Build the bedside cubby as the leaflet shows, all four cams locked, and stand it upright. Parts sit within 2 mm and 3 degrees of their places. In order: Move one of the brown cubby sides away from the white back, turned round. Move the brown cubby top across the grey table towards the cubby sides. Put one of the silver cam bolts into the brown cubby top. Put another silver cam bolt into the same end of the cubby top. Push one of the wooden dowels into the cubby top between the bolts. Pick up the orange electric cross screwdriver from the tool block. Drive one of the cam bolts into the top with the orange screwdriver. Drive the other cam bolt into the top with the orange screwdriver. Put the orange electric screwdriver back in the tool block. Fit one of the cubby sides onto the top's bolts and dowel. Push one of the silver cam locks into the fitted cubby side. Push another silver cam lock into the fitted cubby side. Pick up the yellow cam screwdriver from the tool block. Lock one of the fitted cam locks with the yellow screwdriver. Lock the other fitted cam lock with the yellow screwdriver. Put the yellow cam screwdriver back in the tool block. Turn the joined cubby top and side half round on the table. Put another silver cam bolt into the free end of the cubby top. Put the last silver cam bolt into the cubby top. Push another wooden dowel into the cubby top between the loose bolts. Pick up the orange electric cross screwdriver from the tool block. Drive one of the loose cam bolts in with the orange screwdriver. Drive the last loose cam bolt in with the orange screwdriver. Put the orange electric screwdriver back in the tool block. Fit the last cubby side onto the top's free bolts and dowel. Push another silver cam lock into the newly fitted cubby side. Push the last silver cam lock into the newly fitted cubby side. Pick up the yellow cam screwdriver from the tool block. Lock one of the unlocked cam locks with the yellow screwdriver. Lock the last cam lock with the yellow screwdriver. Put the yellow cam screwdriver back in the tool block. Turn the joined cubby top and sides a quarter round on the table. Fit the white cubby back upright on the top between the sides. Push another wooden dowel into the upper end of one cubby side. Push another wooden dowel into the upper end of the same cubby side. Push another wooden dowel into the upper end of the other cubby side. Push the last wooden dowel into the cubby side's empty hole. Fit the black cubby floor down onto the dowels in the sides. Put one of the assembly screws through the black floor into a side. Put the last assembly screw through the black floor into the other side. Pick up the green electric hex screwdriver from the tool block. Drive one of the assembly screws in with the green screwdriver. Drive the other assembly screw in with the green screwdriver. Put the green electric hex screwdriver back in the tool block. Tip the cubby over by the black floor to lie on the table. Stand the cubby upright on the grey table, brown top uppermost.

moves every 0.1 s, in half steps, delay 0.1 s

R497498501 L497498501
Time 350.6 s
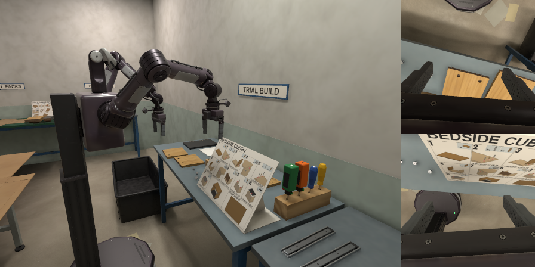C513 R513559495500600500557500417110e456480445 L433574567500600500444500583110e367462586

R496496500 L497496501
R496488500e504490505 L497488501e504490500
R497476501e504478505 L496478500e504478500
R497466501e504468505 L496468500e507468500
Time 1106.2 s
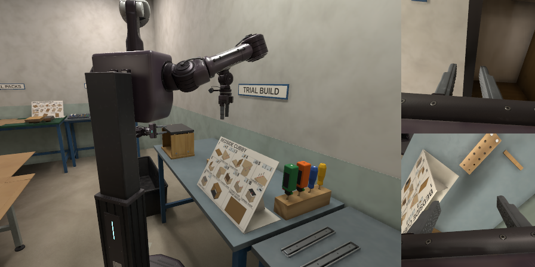C513 R534545544500600500537500593090e553461474 L432584642591500541500600501036e358528564

L483496489
hold
hold
hold
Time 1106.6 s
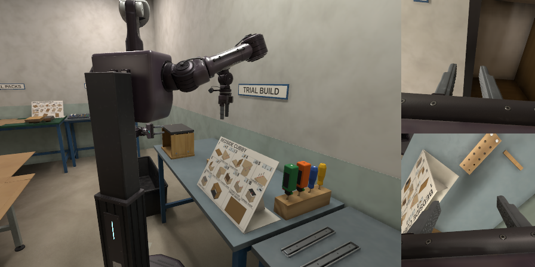C513 R534545544500600500537500593090e553461474 L429583640591500540500600501036e354526563

hold
hold
L498500498
hold
hold
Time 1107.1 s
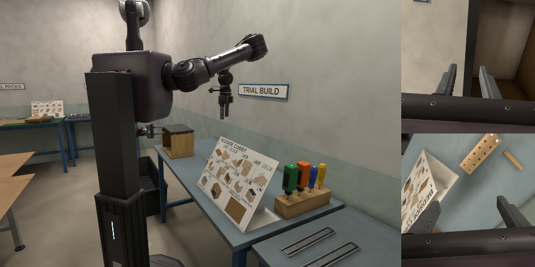C513 R534545544500600500537500593090e553461474 L428584640592500540500600501036e355527563

hold
L500482496
L500462498
L498438498
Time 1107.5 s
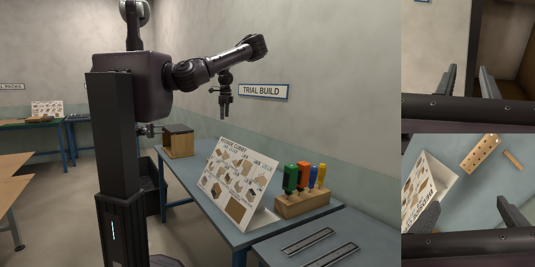C513 R534545544500600500537500593090e553461474 L429581640591500540500600501036e354525564

L500424496
L498420496
L498422496e473434509
L500436498e486446507
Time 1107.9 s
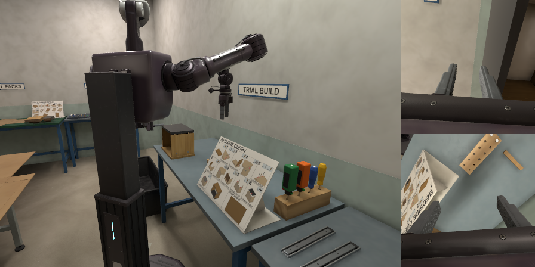C513 R534545544500600500537500593090e553461474 L428566640591500541500600501036e345511566

L500454498e494464506
L500476496
hold
hold
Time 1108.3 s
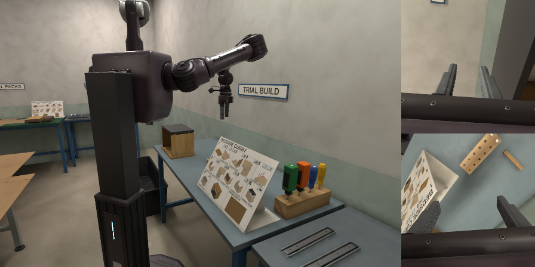C513 R534545544500600500537500593090e553461474 L428558640591500540500600501036e341501567

hold
L500498498 B501501499
B504505494
B510512485
B517521474
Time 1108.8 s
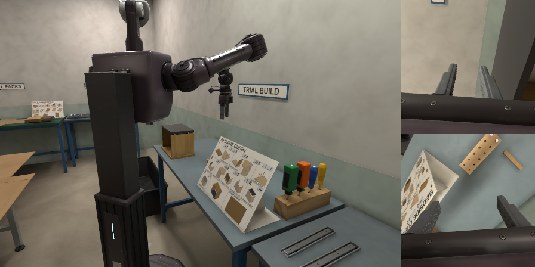C513 R534545544500600500538500592090e552461474 L430557641592500539500600501036e342502572

B525529464
B531536456
B536541449
B540545443
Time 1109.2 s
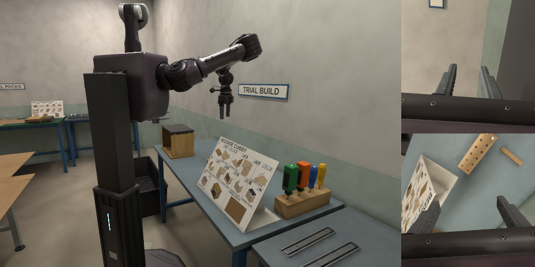C513 R534545546500600500547500588090e545460475 L440557653595500530500600501036e346502591

B543547439
B543547438
B542547439
B540545442
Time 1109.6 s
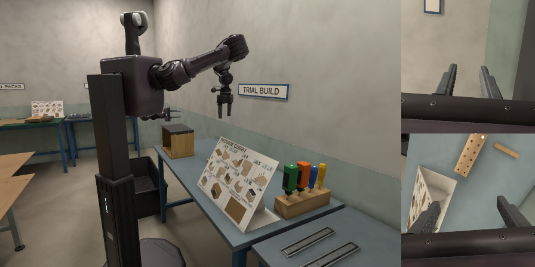C513 R535545551500600500563500578090e533461478 L462558673599500512500600501036e358502628

B538542446
B533537452
B527531461
B521524470
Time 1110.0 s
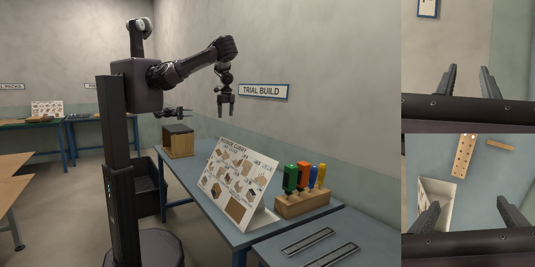C513 R537545554500600500575500566090e523461482 L486558687600500495500600501036e375501660

B514516480
B506508490
hold
hold
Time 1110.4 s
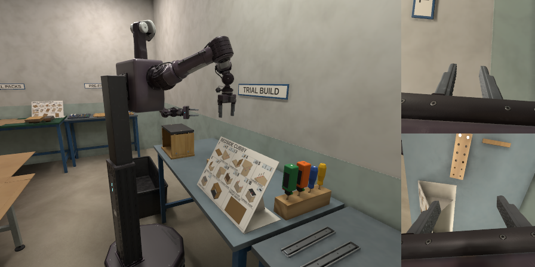C513 R538545556500600500579500561090e519461484 L496558692599500488500600501036e384501672

hold
hold
hold
hold
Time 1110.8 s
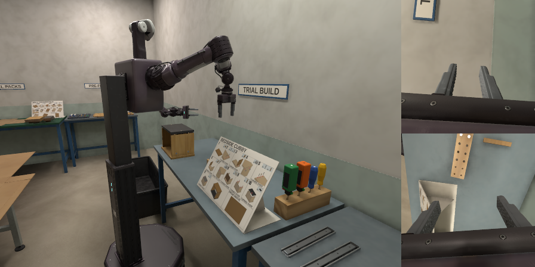C513 R538545554500600500579500561090e519461484 L495557690599500489500600501036e384501672

hold
hold
R480506510500500500460 L495498494494502501464
R463514528500500500460 L492500493485506506500
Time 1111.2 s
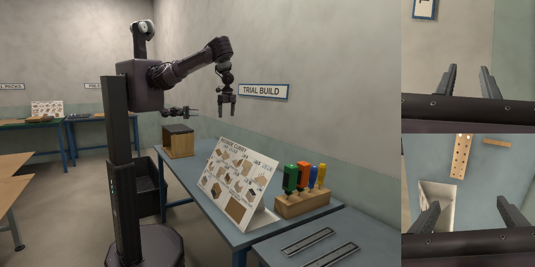C513 R538545555500600500579500561090e519461485 L496558691599500489500600501036e384501672

R444524549500500500460 L490502494477510507500
R432530564500500500460 L487502493471512510500
R425532568500500500460e513492577 L485504492468512512500
R420532568502500499460e509494583 L485502492469510514500
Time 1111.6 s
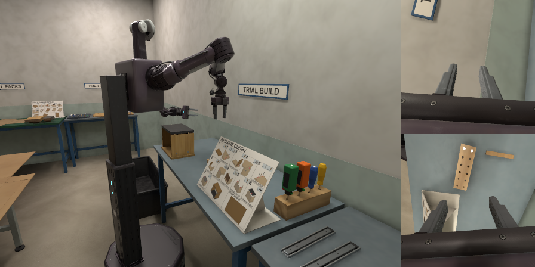C513 R527550565500600499579500561058e522460494 L494558690598503482494599485029e382501672

R421530565502500499460e508502586 L484502490470510516500
R423532564501500502460e505508592 L485502488470510516500e487506497
R426532565501500502467e499512595 L486504489468510516500
R426532565e493516596 L484504490469508518500
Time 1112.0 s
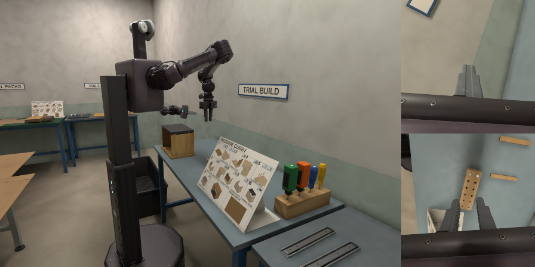C513 R510557581500600499579500561018e523460513 L491560688596508473481591462000e379501672

R424532566e485518598 L486502491471508517500
R424532566 L486504489472506519500
R426532565502498499500 L486504489473506521500e490502498
R425532564 L486500489471506522500
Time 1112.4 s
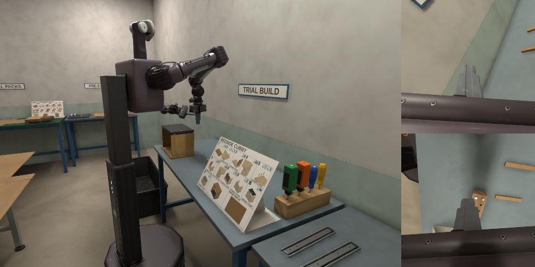C513 R493565596500600499579501561000e520464535 L488561687593514465467576444000e377500672

R425532563 L484502490471504522500
R426530565 L486502489473504523500
R426532565e442528584 L487504489474504524500
R426530563 L486504489474504524500
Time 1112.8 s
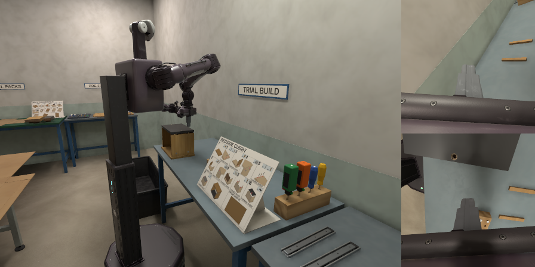C513 R476572611500600500578500562000e511470554 L484562686588521458454555430000e374498672

R441524551 L484502490474502524500
R458516533 L484502490475500526500
R479508515 L487502489476500528500
L487504489478500527500
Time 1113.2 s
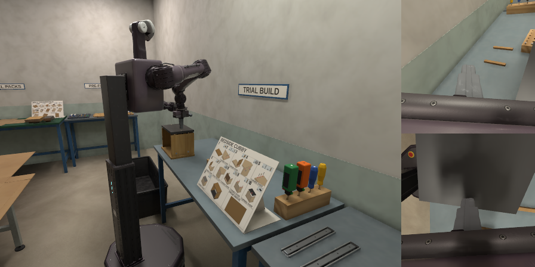C513 R463578623500600499578500562000e500476567 L481563685583528451444530422000e373496672

L487504489478498527500
L486504489478496527500
L483502493479496529500
L483502493479496529500
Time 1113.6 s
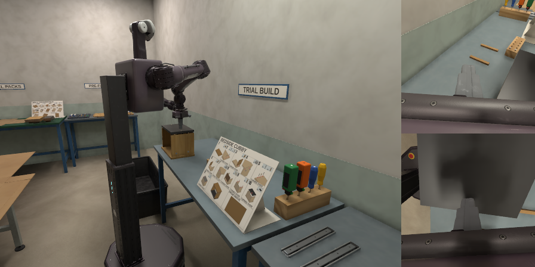C513 R462578624500600500578500562000e499476568 L478565683577536447442503419000e373493672

L485504492480494531500
L486504491482494530500
Re497502504 L486502491483494529500e503500501
L484504490482492532500
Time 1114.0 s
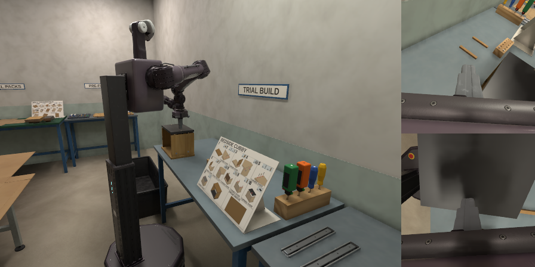C513 R462578624500600500578500562000e499476568 L475566682570544444448477418000e373490672

L482504491482490532500
L483504493484490531500
L485504492486490530500
L485504492487488531500
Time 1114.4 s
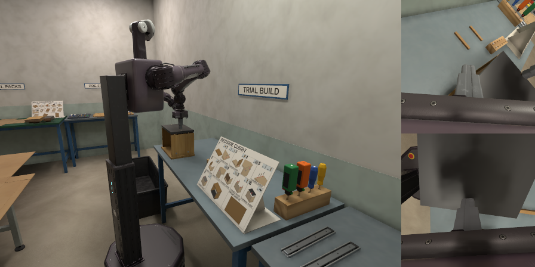C513 R462578624500600500578500562000e499476568 L471567681563552442462456419000e373488672

L485504492487486531500e511498499
L486502494488488529500e513504500
L490502494493492517500e511502499
hold
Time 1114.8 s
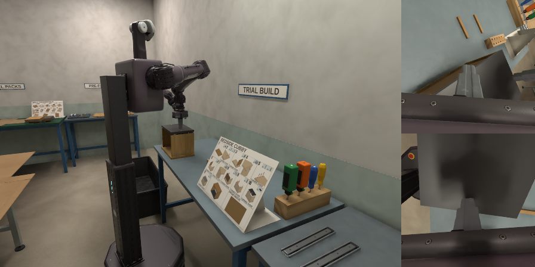C513 R462578624500600500578500562000e499476568 L468569680555560442482441422000e374487672

hold
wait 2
R500498496
R504498494 L502498495
hold
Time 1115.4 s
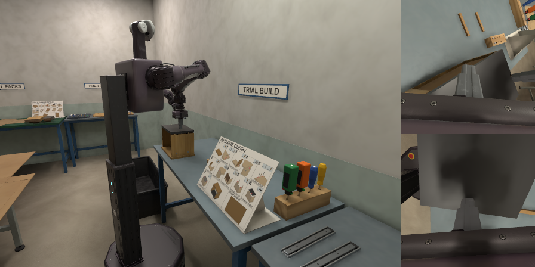C513 R462578624500600500578500562000e499476568 L468569680555560442484440422000e374487672

hold
hold
L491500496496494513500
L486502494491486527500
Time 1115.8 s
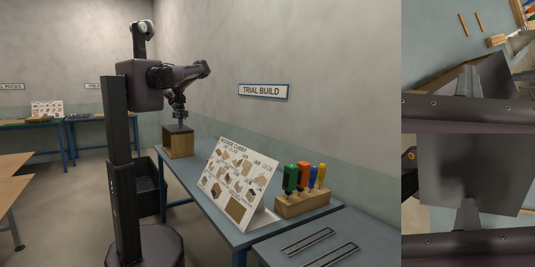C513 R463578623500600500578500562000e500476568 L468569680555560442484440422000e374487672

L486502494490482532500
L485504492491482531500
L485504492492482529500
L483504493492482529500
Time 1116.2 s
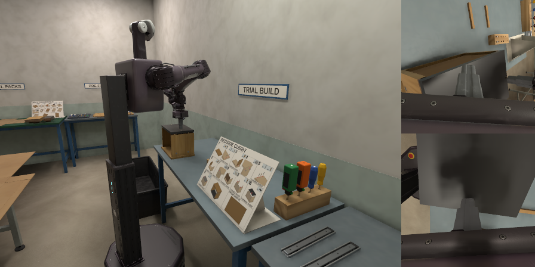C513 R463578624500600500578500562000e500476568 L465570679548568444507433426000e375485672

L484504495493480530500
L486504494495480530500
L486502494497478529500
L483502493497478529500
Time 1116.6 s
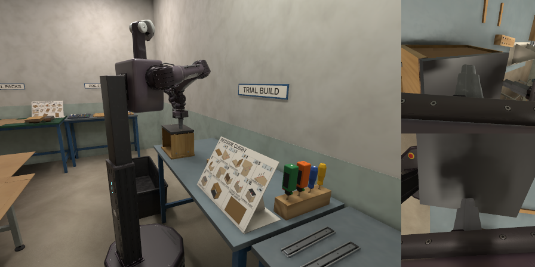C513 R463578624500600500578500562000e500476568 L462571678540575447533434433000e376484672

L483504493496478527500
L486504494498476526500
L484504495499474528500
L484502495500474527500
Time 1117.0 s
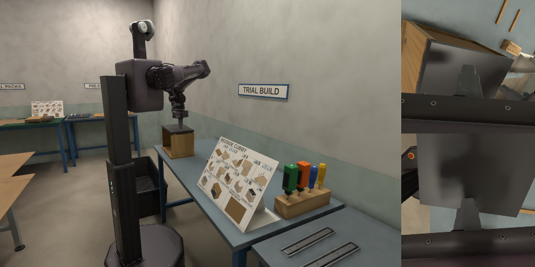C513 R463578623500600500578500562000e500476568 L458573678533581451558442443000e376483672

L486502494501476524500
L484504495501474524500
L484504495501472524500
L484502495503472523500
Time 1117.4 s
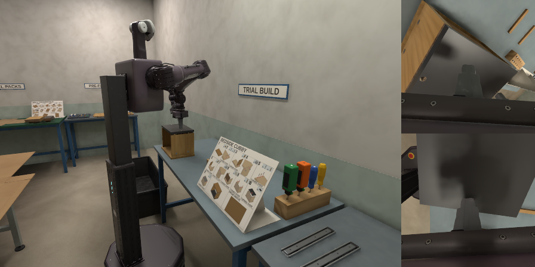C513 R463578624500600500578500562000e500476568 L455574677525587457578456456000e375483672

L484502495505472522500e504492500
L486504494505472522500
L486504494506472520500
L485502497506470520500
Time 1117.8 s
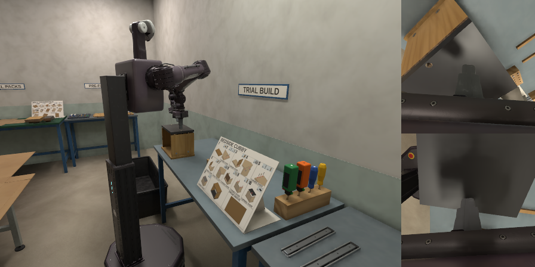C513 R463578623500600500578500562000e500476568 L452575677518592464592471474000e375482672

L485502497506470520500
L485504497506470517500
L484504495508468516500
L484502495510468515500
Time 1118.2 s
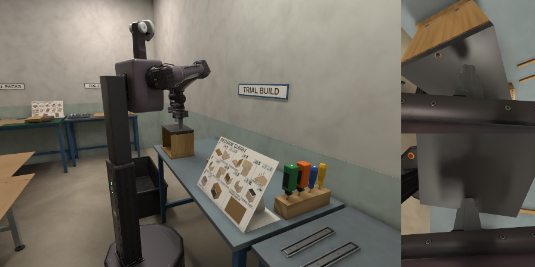C513 R463578624500600500578500562000e500476568 L449576677513595472599486496000e374482672

L487502496510468515500
L487502496509468513500
L487502496511468512500
L485502497511468512500
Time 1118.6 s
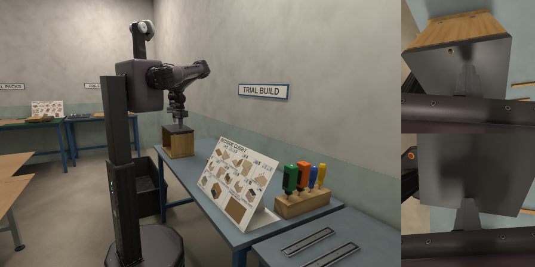C513 R463578623500600500578500562000e500476568 L445577677508598481598496520000e373482672

L485502497512468510500
L485502497511468508500e500494500
L485502497513466507500
L487500496513468507500
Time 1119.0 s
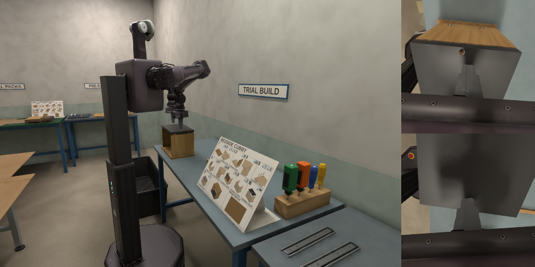C513 R463578624500600500578500562000e500476568 L442578677503600491590501544000e372482672

R500500496 L488500495510474506500
L492500497508482503500
L496500497504490500500
hold
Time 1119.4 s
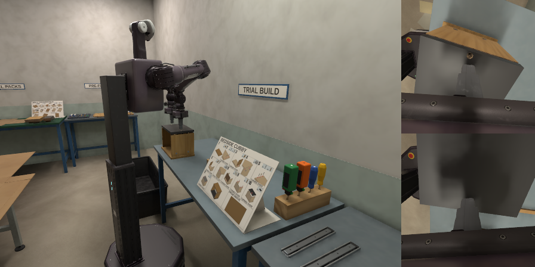C513 R463578623500600500578500562000e500476568 L440578676500600500579500561000e371482671

hold
R499510498 L498510496501502502500
R498522501 L496522500
R499524498 L497522499
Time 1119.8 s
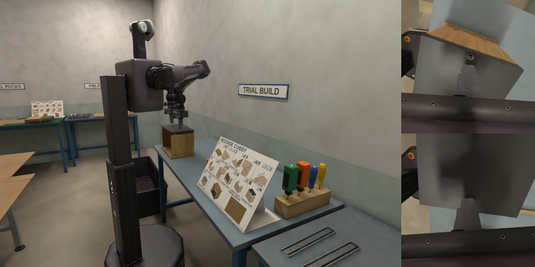C513 R463579624500600500578500562000e500477568 L439579676500600500579500562000e371483672

R498518496 L497516499
R498514496 L498514496
R498520496 L498520496
R498526496 L498524496
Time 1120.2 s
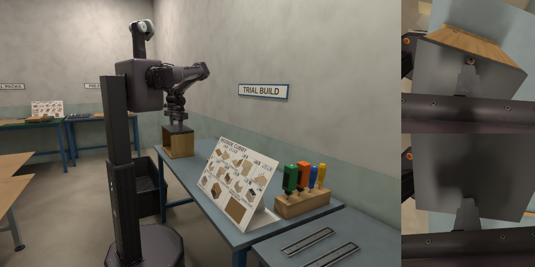C513 R463583624501600501578499562000e499479569 L439583677500600501579499562000e372484672

R498530496 L498530496
R498534496 L498534496
R498536496 L498536496
R498538496 L498538496
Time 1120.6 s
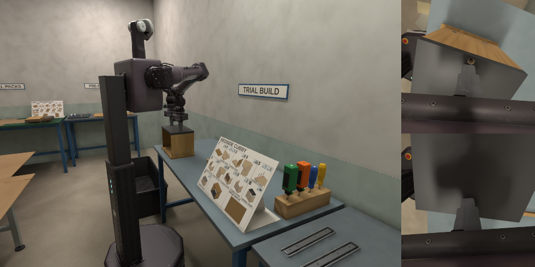C513 R463584624501600501578499562000e499480569 L439584677501600501579499562000e373484672

R498534496 L498534496497500504500
R498518496e500504500 L498518496
R498498496e501490497 L498498496
R498478496 L498478496
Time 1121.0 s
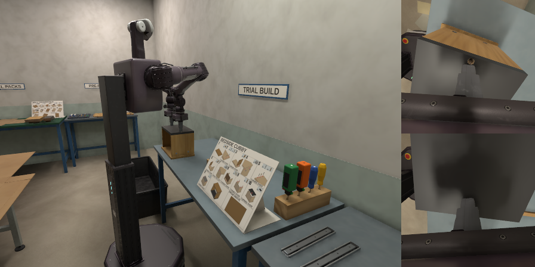C513 R463584624501600501578499562000e498479569 L439584677500600501579499562000e373484672

R498462496 L498462496
R495468491 L497466490
hold
R499496494 L497496495
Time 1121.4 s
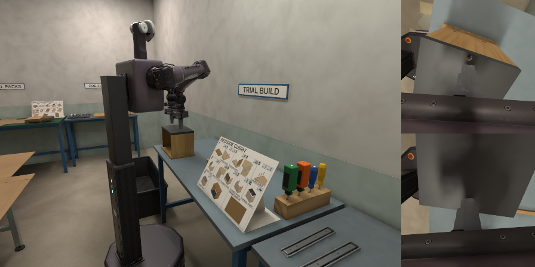C513 R463579624500600500578500562000e499476568 L439579677500600500579500562000e371483672

hold
hold
hold
L499500498
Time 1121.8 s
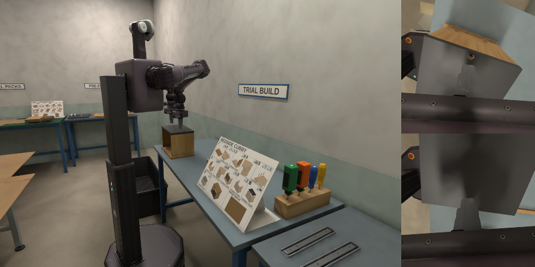C513 R463578624500600500578500562000e499476568 L439578677499600500579501562000e371483672

R498500496
L498500496
hold
hold
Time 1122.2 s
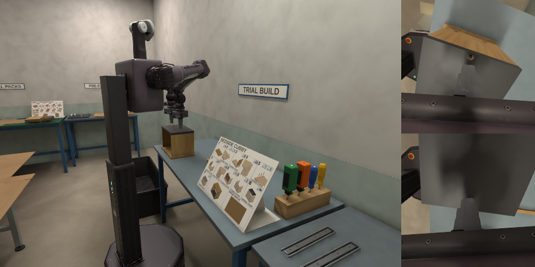C513 R462578624500600500578500562000e499476568 L439579677499600500579500562000e371483672

hold
R503480492500500500522 L505476493
R510464484 L511452486e504482500
R526480468 L518424477e513468498
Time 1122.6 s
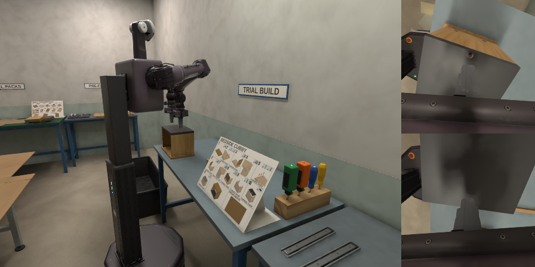C513 R463576624500600500578500562000e500475568 L440575677500600500579500562000e371482672

R541508454 L524406472500500500500e516452496
R556530447 L527398473e518434491
R561544444 L523402475e520428485
R562550441 L519420479e520440485
